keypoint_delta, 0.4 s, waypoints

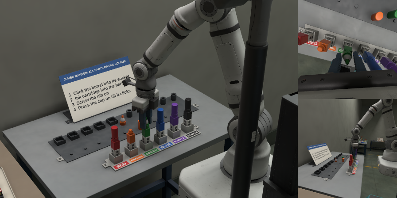R -19 923 1443, 0 100 0, 53 0 85, 30. Base. Camera 1036, 0 49 87, 100 1 0

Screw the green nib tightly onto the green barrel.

R499500500548499498453499503
